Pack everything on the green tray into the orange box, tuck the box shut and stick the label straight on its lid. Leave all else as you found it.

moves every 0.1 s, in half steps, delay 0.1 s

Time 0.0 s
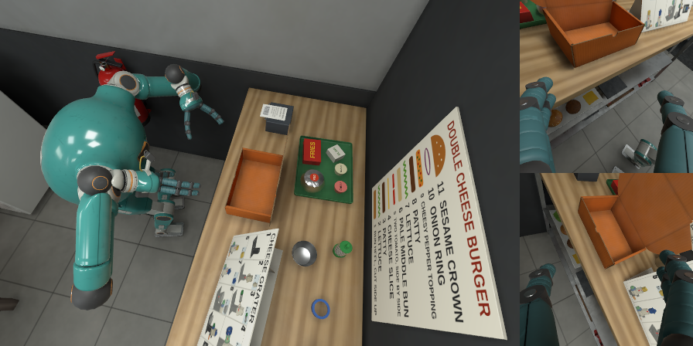C562 R447671334567567533571456445126t500425646i512574647m488574647e399679257 L452701408547556432424487437126t500575645i512426647m488426647e423727495

hold
R500494500 L500494500
R498484501e504488502 L500482500e496476511
R497468500e504474502 L500468500e491454517
R497456500500500497500e501462502 L498456501500500497500e488442517
R497446500e498452501 L498446501e493436513
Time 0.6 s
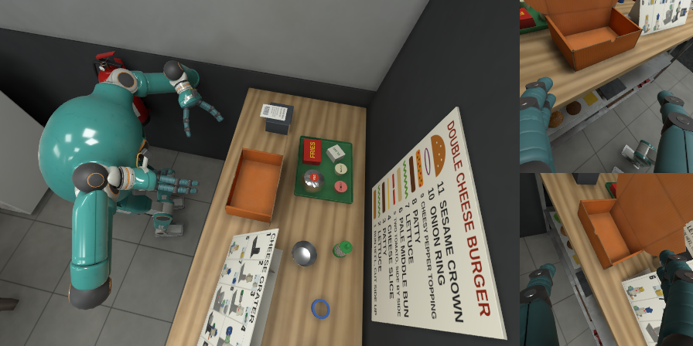C562 R447665334567566533571455445126t500425646i512574647m488574647e399674257 L452695408548555432424488436126t500575645i512426647m488426647e422718497

R497446500e496450501 L499446498e492438509
R499450498e493450500 L499450498e489442509
R500456500e492454499 L498454501e485448509
R498456501e489454499 L498454501e482448509
R497458500500500497500e486456498 L500460500502500499500e478452507
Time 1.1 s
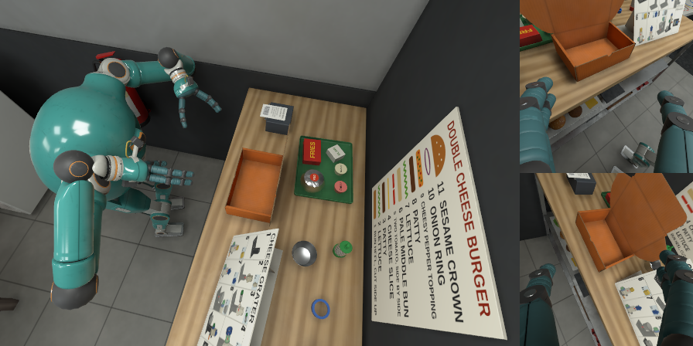C562 R446652334568566533571455445126t500425646i512574647m488574647e398663257 L451682408548555432424488436126t500575645i512426647m488426647e420705499

R497456500e483454498 L500458500e475448507
R499456498e480450497 L499454498e473446508
R500458500e478448497 L500458500e468448507
R503464500e475448497 L500464500e462452507
R506474501500500503500e471450495 L501476502498500501500e455458507
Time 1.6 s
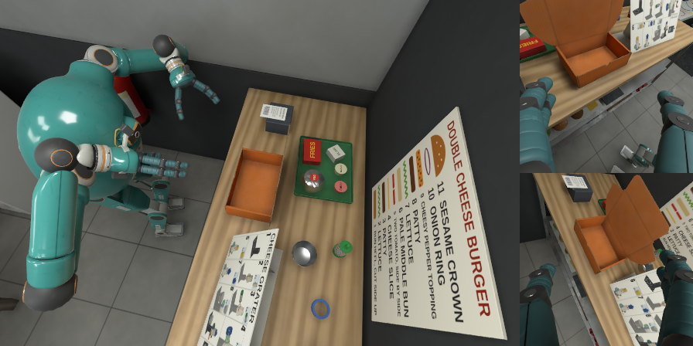C562 R446640334568565533570454445126t500425646i512574647m488574647e393649257 L451670408549555432424489436126t500575645i512426647m488426647e413691501

R506492501e478466497 L503492500500500503500e464474505
R507504500500500503500e494488499 L504506502501500504500e482492503
R506508501500500503500e504500502 L503510500500500503500
hold
R497492500
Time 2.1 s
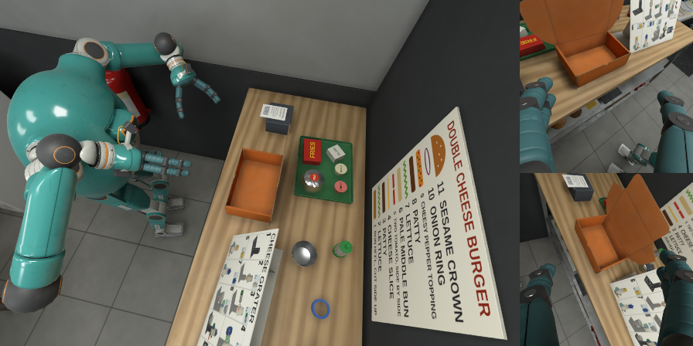C562 R447639334566567533571456446126t500425646i512574647m488574647e389642256 L452669408547556432424487437126t500575645i512426647m488426647e406686502

hold
L500496500 B500500498
B502499487
B505497470
B508496453
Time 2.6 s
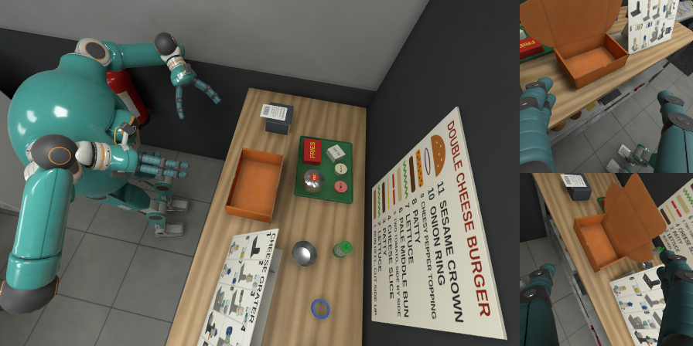C562 R446639331568567531570456444126t500425646i512574647m488574647e387642255 L453669406546556431422487439126t500575645i512426647m488426647e408685501

B510495442
B511494436
B510494438
B508495445
B506497459
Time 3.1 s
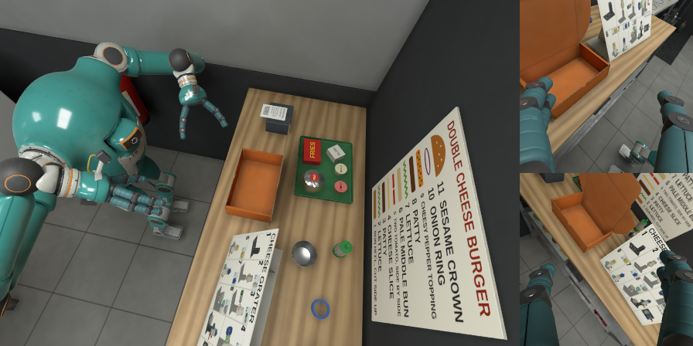C562 R435639307573567515555456429126t500425646i512574647m488574647e359643247 L459669378528556422410487458126t500575645i512426647m488426647e439685480

B504498477
B502500491
B502502491
B504505480
B507507467
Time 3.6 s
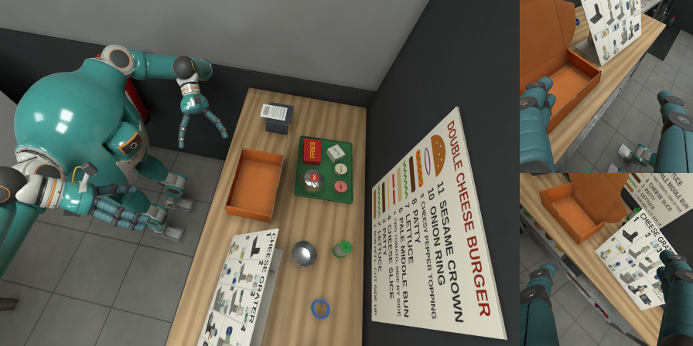C562 R431639302574567510550456425126t500425646i512574647m488574647e351642247 L460668371523556420407487465126t500575645i512426647m488426647e447685474

B509508456
B511510446
B513512438
B515513432
B516513427
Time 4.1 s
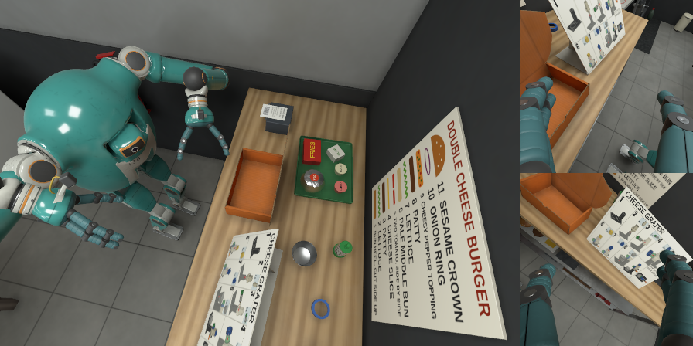C562 R419638292574567494533456417126t500425646i512574647m488574647e330643255 L462668354506556417402487485126t500575645i512426647m488426647e471685457

B516514423
B517514421
B517514422
B516514423
B515514426
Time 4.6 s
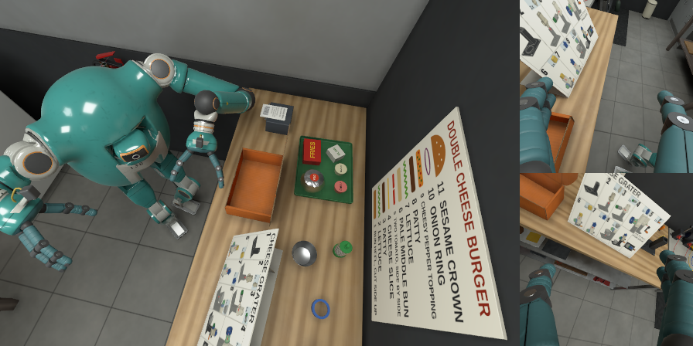C562 R400639282569567473508456411126t500425646i512574647m488574647e304643273 L458669329482556419402487513126t500575645i512426647m488426647e496685426

B515513431
B514512438
B511510447
B509508456
B507506467
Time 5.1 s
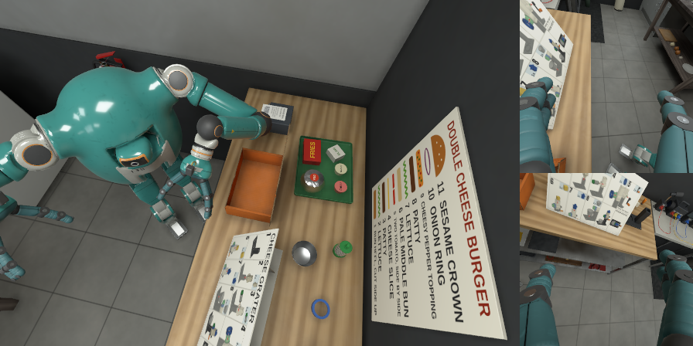C562 R384639279562567459488456411126t500425646i512574647m488574647e288643291 L451669312464556425407487535126t500575645i512426647m488426647e509685398

B504504478
B502502489
hold
hold
hold
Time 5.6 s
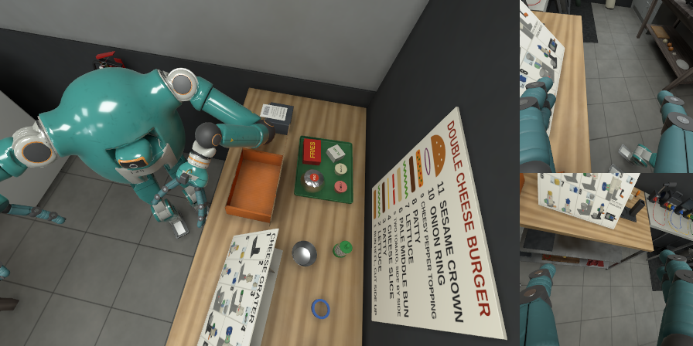C562 R381639279560567456484456412126t500425646i512574647m488574647e285642295 L449668309461556426409487539126t500575645i512426647m488426647e511685392

hold
R503510498518502497500t500506500i500494500m500494500 L514500512497504502500t500494500i500506500m500506500
R508524497537504492500t500512500i500488500m500488500 L528500524491506505500t500488500i500512500m500512500
R512536496557508486500t500511500i500489500m500489500 L547494532486508505500t500488500i500512500m500512500
R515540496571510483500t500510499i500490499m500490499 L562484535482506503500t500490500i500511500m500511500
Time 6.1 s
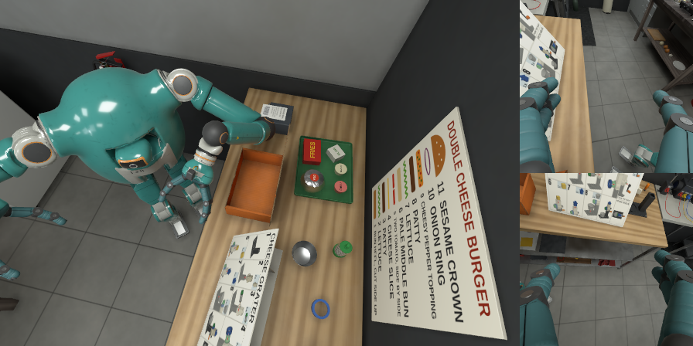C562 R382643279563572471480480404111t500435646i512563647m488563647e286646294 L455668313457550425410487543111t500565646i512437647m488437647e512689402

R516542495575512483500t500507500i500489500m500489500 L572474531483502501500t500493500i500511500m500511500
R518542497578514483500t500506500i500489500m500489500 L575466528485498497500t500495500i500511500m500511500
R519538498581514483500t500505500i500488500m500488500 L576460523486496495500t500495500i500511500m500511500
R517534499582514485500t500506500i500489500m500489500 L573456519488494494500t500494500i500511500m500511500
R519532498580516489500t500507500i500489500m500489500 L571452513490492493500t500492500i500504500m500504500
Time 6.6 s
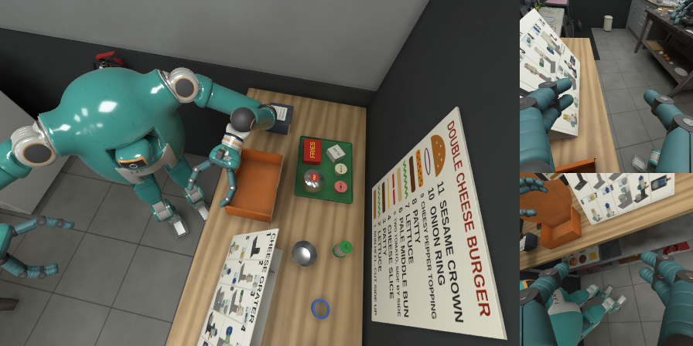C562 R387652279572568512472545416088t500444646i512549647m488549647e287656291 L472659320459541419410495543088t500556646i512451647m488451647e514689415

R519530498580516489500t500508500i500488500m500488500 L568446513490490490500t500492500i500504500m500504500e510476513
R519530495580516489500t500509500i500488500m500488500 L567442514491490489500t500491500i500503500m500503500e510472507
R519530495579514492500t500509500i500488500m500488500 L564442514493490491500t500500499
R521528494579514495500t500509500i500488500m500488500 L565444513493488491500t500489499i500512499m500512499
R521528494579514495500t500509500i500495500m500495500 L565446513495488491500t500498500i500501500m500501500
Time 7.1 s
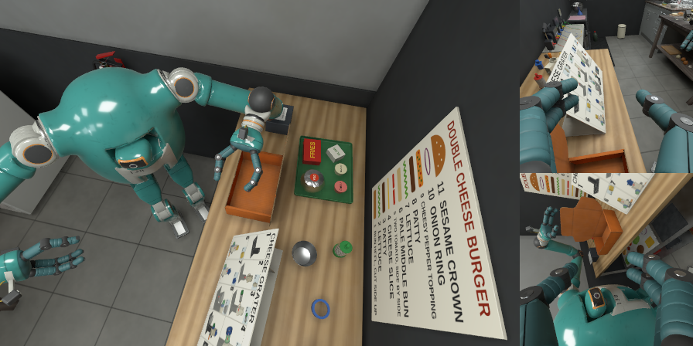C562 R392660279582535545470593481056t500457646i512531647m488531647e291675291 L493643323471537412406507534071t500547646i512459647m488459647e517681420

R522528496580514496500t500511500i500494500m500494500 L571448513497486492500t500501500i500500499m500500499
R522530496582512498500t500512500i500496500m500496500 L574456514498484494500t500501500i500496500m500496500
R523530497581508500500t500512500 L577466511499482498500
R524532502581506500500t500508498i500492498m500492498 L581476510503480500500
R527532502582506502500t500503500i500499500m500499500 L585488508505478504500
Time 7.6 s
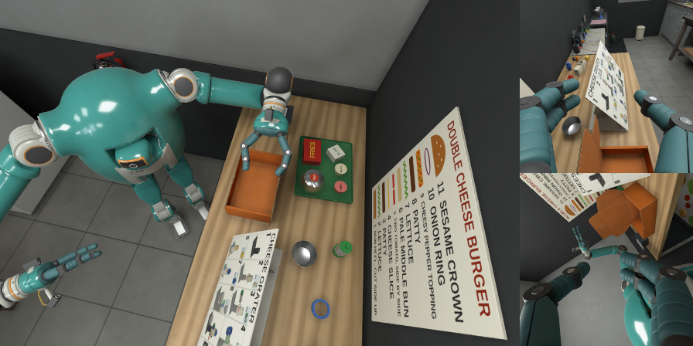C562 R399667278587497549472580554033t500473646i512524647m488524647e293690296 L513632327486537408402511519068t500544645i512458646m488458646e520672423

R527532502581506503500t500502500 L585498508506476505500
R528528501582506502500 L583514506509476508500
R527524499581504500500 L580526506512476509500
R528522494580504502500 L578538506513476510500
R528520491581504503500 L575544505513476510500
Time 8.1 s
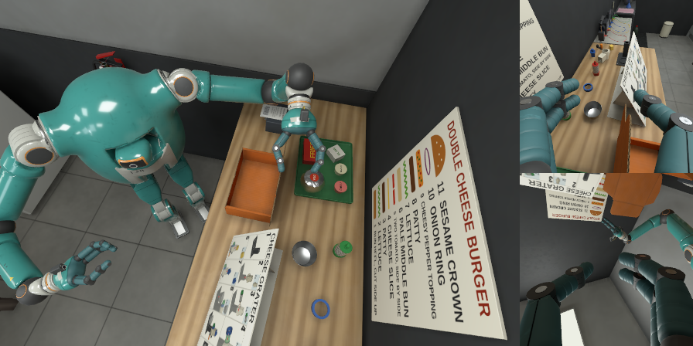C562 R406673277589466531474519595031t500475646i512523647m488523647e295702304 L536637328503545411400503498068t500544645i512458646m488458646e520668427

R530518490581506503500 L569550507513478510500
R529516488582506502500 L568552513513480510500
R527514486582506502500 L568554516513480507500
R526512488581506503500 L565556518512482506500
R524512492581506503500 L561558521512484506500
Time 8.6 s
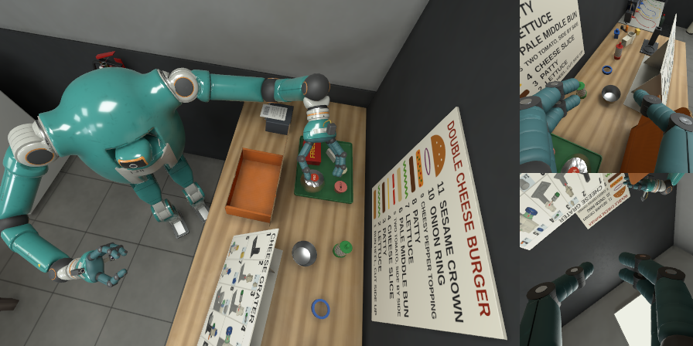C562 R414677272591458496479447582031t500475646i512524647m488524647e296710311 L555651332514555418402496480068t500544645i512458646m488458646e520668429

R521510494580506506500 L558560523512488506500
R518508497580508509500 L556560527512490503500
R514508499580506509500 L553562530512490503500
R510510497582506508500 L548564533511490501500
R507512492582504508500 L547564537511492501500
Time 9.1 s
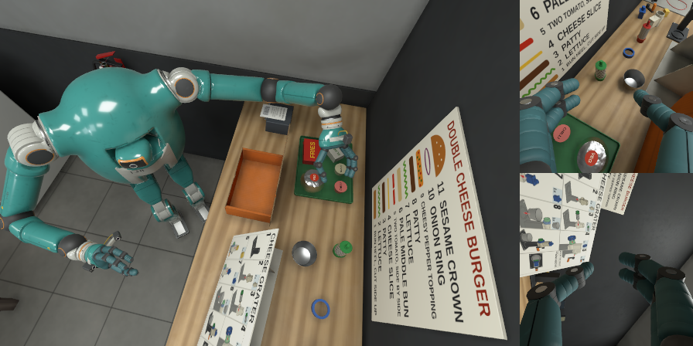C562 R418680271592479466486404523031t500475646i512524647m488524647e297713315 L570668339520565426405495470068t500544645i512458646m488458646e519671431

R504514489582504505500e524514494 L545566539511494501500
R503514490582504505500 L542566541510494503500
R502514493581504503500 L539564543508496501500
R501512494581506503500 L535562546510496500500
R499512496582508505500 L532566548512496499500
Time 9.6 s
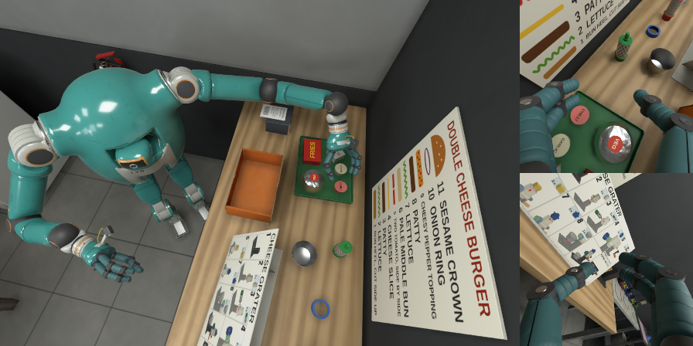C562 R419685269591512460489414450031t500475646i512524647m488524647e304716311 L581685351522571433406496465068t500544645i512458646m488458646e518674435

R496506498582510505500 L531566550510498500500
R492500503582510505500 L528560549508498501500
R491496507580512506500 L523550543507498500500
R487490510577514509500 L516536533506500498500
R486486511572514508500e527468454 L510526523504500499500
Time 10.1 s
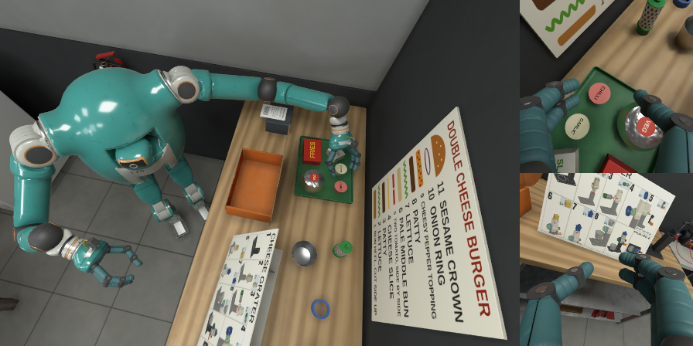C562 R417685270586542472484470406031t500475646i512524647m488524647e315712301 L588700363523576439407500464068t500544645i512458646m488458646e516678439

R486486511556510507500 L506514511
R489488509538508506500
R494492505520504503500
hold
hold
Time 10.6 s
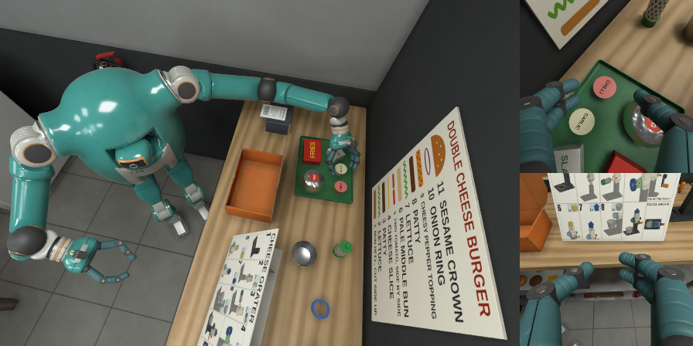C562 R415683273583553483480500402031t500475646i512524647m488524647e318708295 L589702364523576440407500463068t500544645i512458646m488458646e516678440

hold
L501518494500498500500
L504538489500494500500
L506556485501492502500
L507560482500492500500
L508560481502494499500
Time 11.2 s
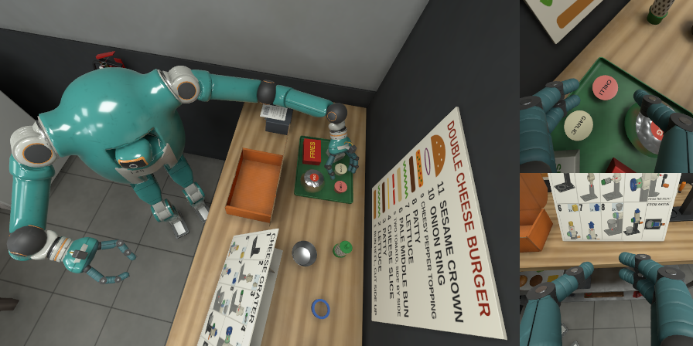C562 R415683273583553483480500402031t500475646i512524647m488524647e318708295 L590711362525577441408499460068t500544645i512458646m488458646e515683437

L508552481502496499500
L508544481
L505540484
L506534488
L506526488
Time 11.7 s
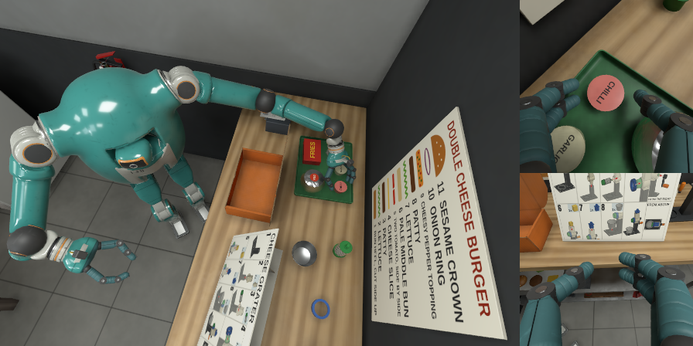C562 R415683273583553483480500402031t500475646i512524647m488524647e318708295 L592722357527577442410500457068t500544645i512458646m488458646e514687432

L504514492
hold
hold
Lt500496500i500504500m500504500
Lt500495500i500505500m500505500
Lt500495500i500505500m500505500
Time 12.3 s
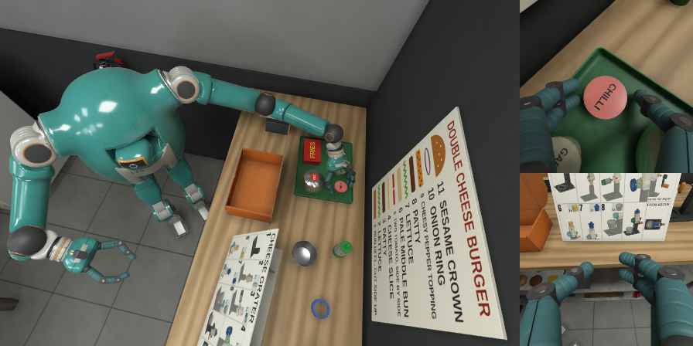C562 R415683273583552483480500402031t500475646i512524647m488524647e318708295 L592726356528577442410500457065t500542645i512460646m488460646e514688430

Lt500495500i500505500m500505500
Lt500495500i500505500m500505500
Lt500495500i500505500m500505500
Lt500495500i500505500m500505500
Lt500495500i500505500m500505500
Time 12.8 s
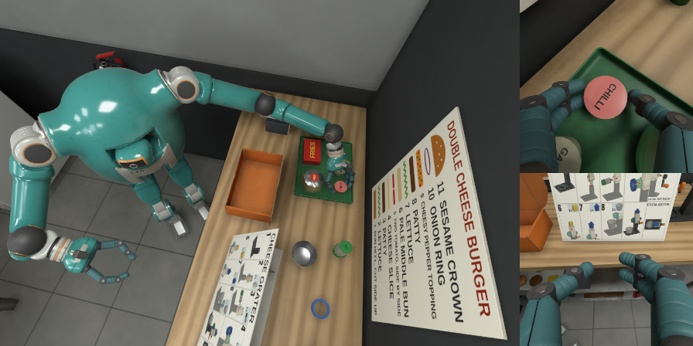C562 R415683273583553483480500402031t500475646i512524647m488524647e318708295 L592726356528577442410500457051t500535646i512467647m488467647e514688430

Lt500495500i500505500m500505500
Lt500495500i500505500m500505500
Lt500499500i500501500m500501500
Lt500496499i500502499m500502499
Lt500493498i500505499m500505499
Lt500490497i500507498m500507498
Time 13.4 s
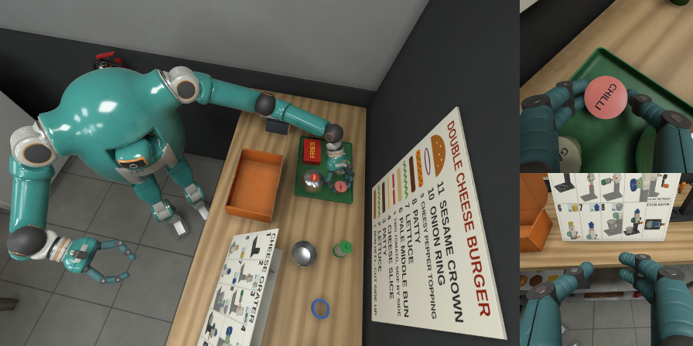C562 R415683273583553483480500402031t500475646i512524647m488524647e318708295 L592726356528577442410500457043t500530645i512470646m488471646e514688430

L500498500t500491498
L500482500i500507499m500507499
L498460501
L486436511
L473422524500498500500
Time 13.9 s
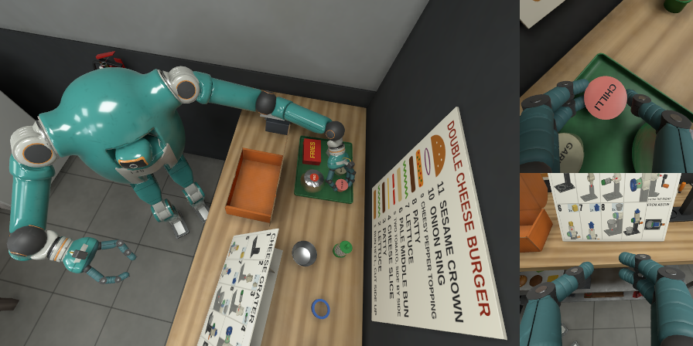C562 R415683273583553483480500402031t500475646i512524647m488524647e318708295 L591718356528577442410500457041t500529645i512471647m488471647e515686433

L460418536
L452420542498498501500
L446422544
L446422544
L446422544500500500500
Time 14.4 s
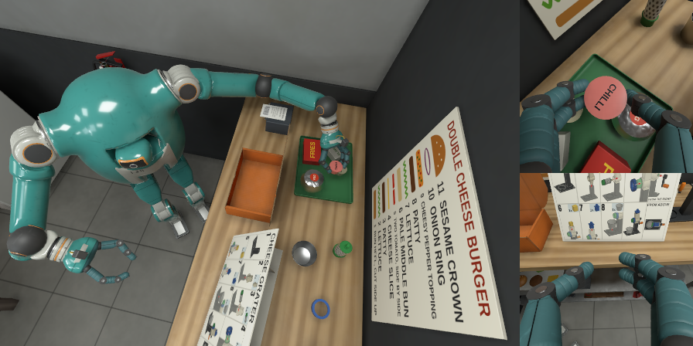C562 R415683273583552483480500402031t500475646i512524647m488524647e318708295 L578697368528577442410500456041t500529645i512471647m488472647e512679451

L446422544
L441424545
L440426546
L437430546
L433434544498502501500
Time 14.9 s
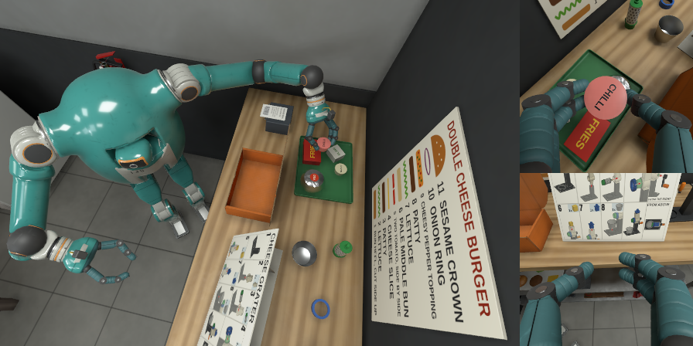C562 R415683273583552483480500402031t500475646i512524647m488524647e318708295 L562677380529577443410501456041t500529645i512471647m488472647e507674463

L427440543498506501500
L423446544501508502500
L417458544501510502500
L411468541498514501500e474508532
L406486532498518501500e468506540
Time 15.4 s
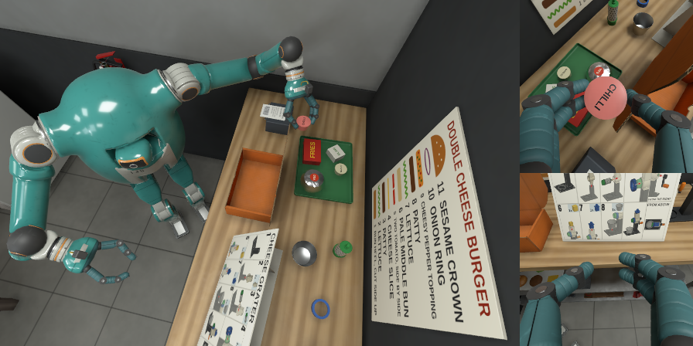C562 R415683273583552483480500402031t500475646i512524647m488524647e318708295 L540664391524576440407501463041t500529645i512471647m488472647e502675470

L405504521501524502500e465504542
L408530502500528503500e464518532
L421552483500530503500
L438568462500524503500
L454572447500516500500
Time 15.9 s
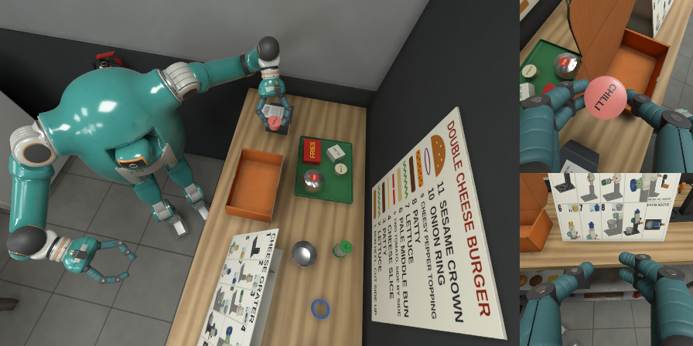C562 R415683273583553483480500402031t500475646i512524647m488524647e318708295 L517674390510577437401500485041t500529645i512471647m488472647e494681477

L464572434500506500500
L474570427500498500500
L480568422498492501500
L483566419498486501500
L487560421499484498500
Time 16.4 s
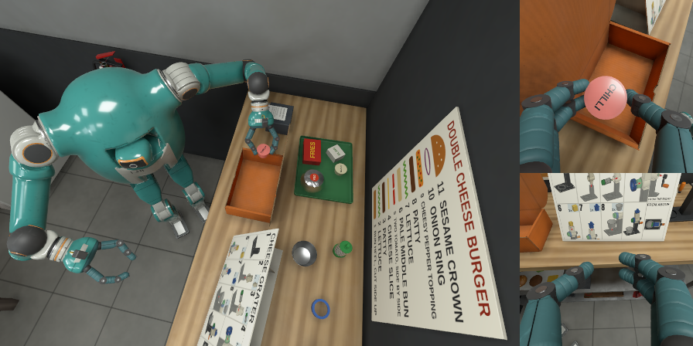C562 R415683273583553483480500402031t500475646i512524647m488524647e318708295 L510691373510577437401500484041t500529645i512471647m488472647e495684474

L491554426499484498500
L493542442500486500500
L497528460500490500500
L500514480
hold
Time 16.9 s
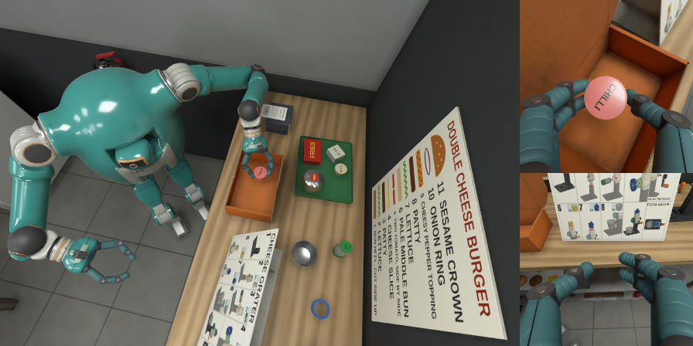C562 R415683273583553483480500402031t500475646i512524647m488524647e318708295 L508702357517577439404500473041t500529645i512471647m488472647e503683464

hold
B500499501
B504495506
B511487514
B518479522
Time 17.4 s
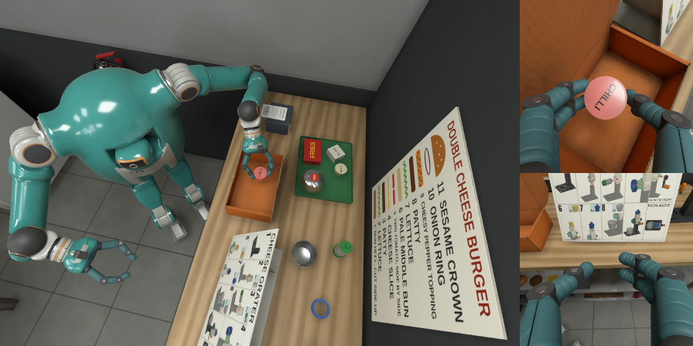C562 R416682271584552484482499402031t500475646i512524647m488524647e319708291 L508702358519577438404500471041t500529645i512471647m488472647e501683463

R498504491501500502500 L498500491 B521475527
B520477525
B515483519
B507492509
hold
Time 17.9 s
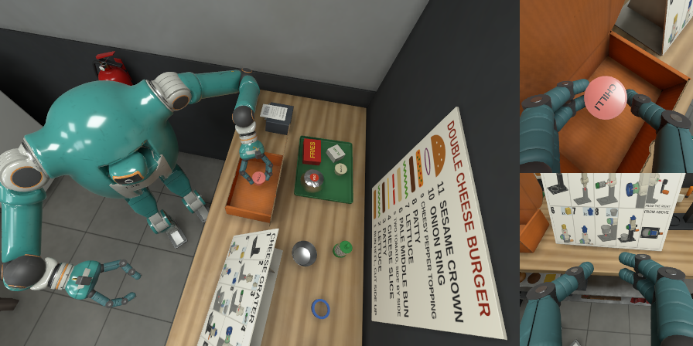C562 R422683259584553491489500401031t500475646i512524647m488524647e323707273 L507702352523577441407500463041t500529645i512471647m488472647e492683458

hold
hold
hold
hold
hold
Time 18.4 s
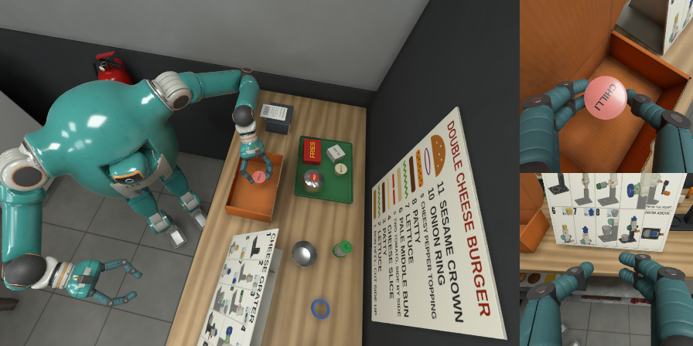C562 R422683260584553490489500401031t500475646i512524647m488524647e323707274 L507702353523577440407500464041t500529645i512471647m488472647e493683458

hold
L507520500
L516542498
L520556497500502500500
L519558498
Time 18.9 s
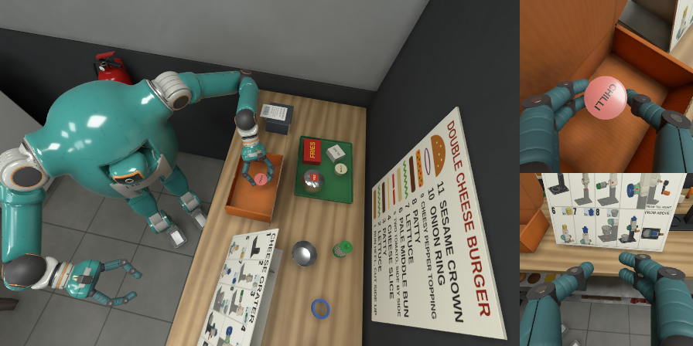C562 R422683260584553490489500401031t500475646i512524647m488524647e323707273 L509708353523577440407500464041t500529645i512471647m488472647e491685459

L514560499
L508558501
L503552500
L500544500
L500534500
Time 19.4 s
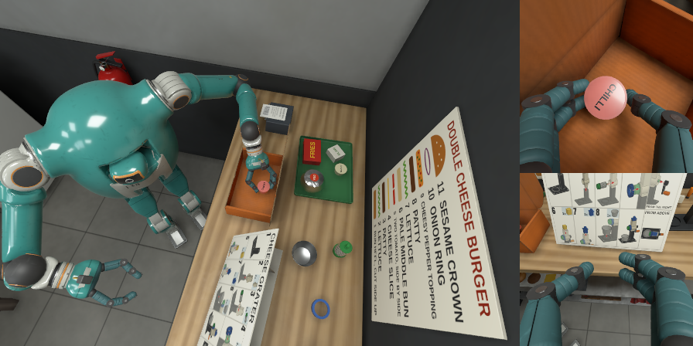C562 R422683260584553490489500401031t500475646i512524647m488524647e323707273 L512724352523577440407500464041t500529645i512471647m488472647e485694460

L500522500
L500510500
hold
hold
Lt500496499i500504499m500504499
Lt500501500i500501500m500501500
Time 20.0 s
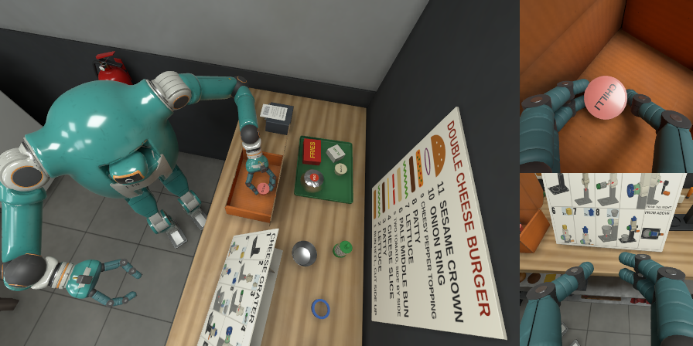C562 R422683260584553490489500401031t500475646i512524647m488524647e323707273 L512727352523576440407500464042t500531645i512471647m488471647e484695460

Lt500502500i500498500m500498500
Lt500503500i500497500m500497500
Lt500503500i500496500m500495500
Lt500507500i500493500m500491500
Lm500490500
Lt500504500m500490500
Lm500492500
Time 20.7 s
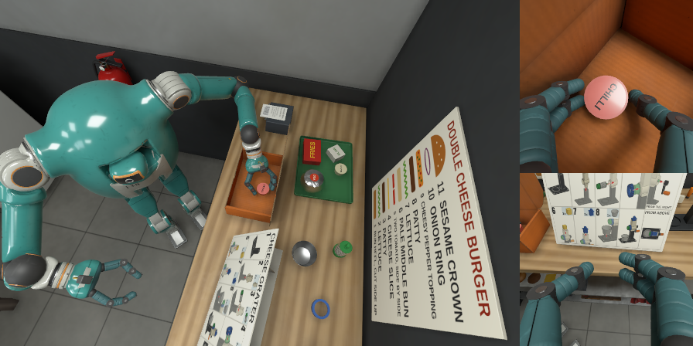C562 R422683260584553490489500401031t500475646i512524647m488524647e323707273 L512727352523577440407500464057t500538645i512464647m488463646e484695460

hold
Lm500496501
Lm500498501
L501486502m500499501
L500464503
L498436504m500503500
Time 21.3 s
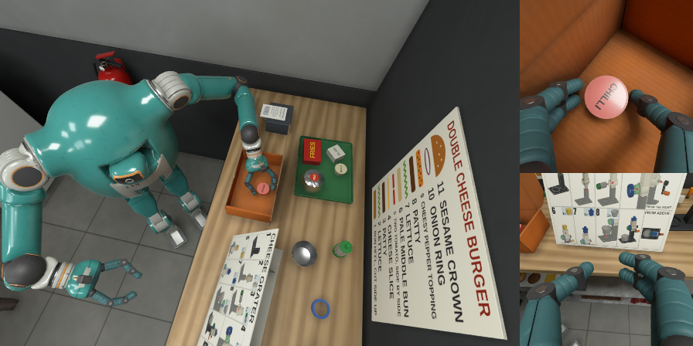C562 R422683260584553490489500401031t500475646i512524647m488524647e323707273 L512726353523577440407500464060t500538645i512463647m488458647e485695460

L498412507m500504500
L497410525501498502500
L497426555502496503500
L498448582502494506500
L497466598503492508500
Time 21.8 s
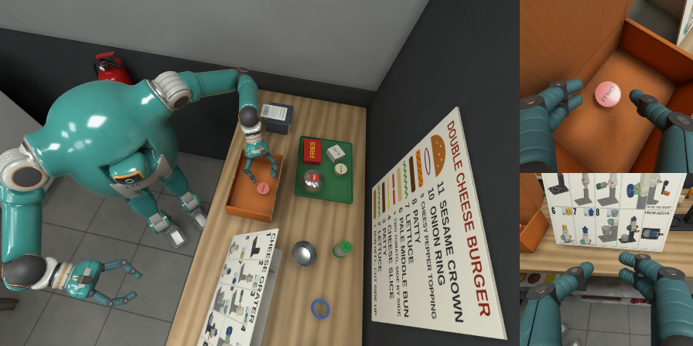C562 R422683260584553491489500401031t500475646i512524647m488524647e323707273 L511705361523578441407499463059t500538645i512463647m488462647e484684467

L502482604503490508500
L512494604502490506500
L528506602501490502500
L543516595499490498500
L558520584499492498500
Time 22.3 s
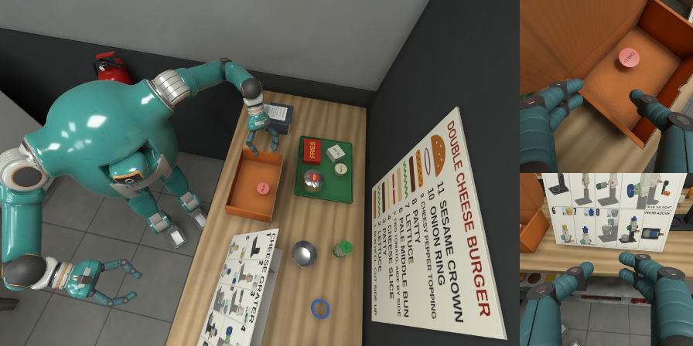C562 R422683260584553491489500401031t500475646i512524647m488524647e323708273 L515702389525579444411496455058t500538645i512463647m488462647e464688480

L572522573499494498500
L586520555498496497500
L596516539497498500500
L602508525498502501500
L604504513498504501500
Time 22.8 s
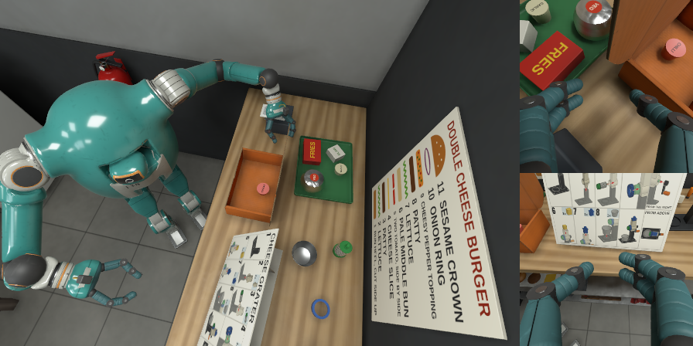C562 R422683260584553490489500401031t500475646i512524647m488524647e323707273 L537707404527578443413495452058t500538645i512463647m488462647e467688478

L606500507
L605496502500502500500
L605490502502500499500
L608488503504500499500
L602486502506500498500
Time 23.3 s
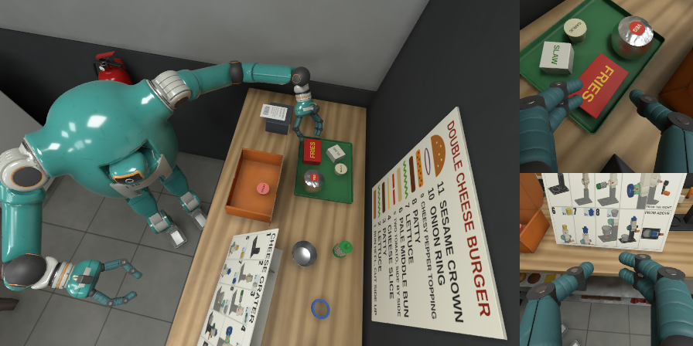C562 R422683260584553490489500401031t500475646i512524647m488524647e323707273 L566705406525578442411494454058t500538645i512463647m488462647e488680466

L600484501506498495500
L584486501508498494500
L561490501506498495500
L534494502
L516498501502498499500
